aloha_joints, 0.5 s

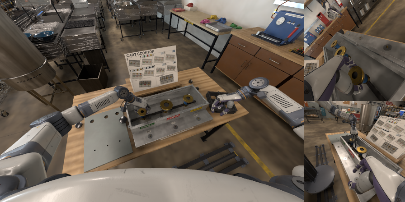R joints 37 66 -42 77 118 -88 -53, 442 -389 1012, -44 23 -87, 46 89 0, 17, tips 15 24 124, 15 70 125, 6 43 74, -10 40 66, -21 39 59. L joints 50 34 -69 88 84 -58 -47, 512 69 906, 1 0 -100, -5 100 0, 57, tips 15 -11 125, 24 -83 126, 6 -84 125, -10 -43 56, -22 -42 51. Torso joints 821. Base. Head 0 52. Camera 125 0 1525, 62 0 -79, 0 -100 0
[0.871, 0.597, -1.202, 1.532, 1.462, -1.006, -0.825, 0.60, 0.015, -0.011, 0.125, 0.024, -0.083, 0.126, 0.006, -0.084, 0.125, -0.010, -0.043, 0.056, -0.022, -0.042, 0.051, 0.652, 1.157, -0.726, 1.344, 2.064, -1.536, -0.917, 0.18, 0.015, 0.024, 0.124, 0.015, 0.070, 0.125, 0.006, 0.043, 0.074, -0.010, 0.040, 0.066, -0.021, 0.039, 0.059, 0.821, 0.000, 0.000, 0.000, -0.001, 0.907]

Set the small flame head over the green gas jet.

[0.862, 0.592, -1.203, 1.519, 1.459, -0.997, -0.836, 0.45, 0.015, -0.012, 0.125, 0.024, -0.084, 0.126, 0.006, -0.083, 0.125, -0.010, -0.043, 0.056, -0.021, -0.041, 0.051, 0.652, 1.156, -0.726, 1.343, 2.063, -1.537, -0.917, 0.18, 0.015, 0.024, 0.124, 0.015, 0.068, 0.125, 0.006, 0.044, 0.074, -0.010, 0.041, 0.066, -0.021, 0.039, 0.059, 0.821, 0.000, 0.000, 0.000, -0.002, 0.907]
